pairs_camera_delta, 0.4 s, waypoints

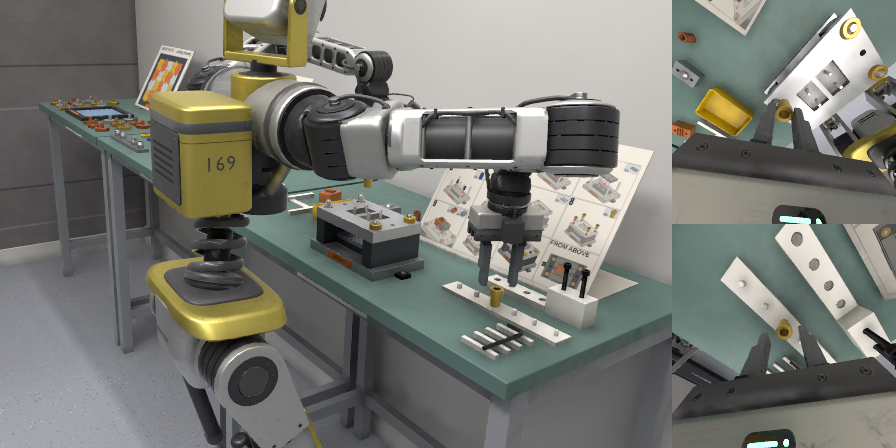R 274 91 1116, -4 95 31, 99 1 10, 40. L 66 -110 1356, -3 95 31, -42 27 -87, 23. Base. Camera 488, 4 -95 -32

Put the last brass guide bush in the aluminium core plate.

R: position x=+1 y=+0 z=+0 rotation rx=+0.1 ry=+0.1 rz=-0.3 | L: position x=-13 y=+8 z=+21 rotation rx=+0.2 ry=-0.1 rz=+0.3 grip=-11 | base forward=+0 left=+0 turn_left=+0.0
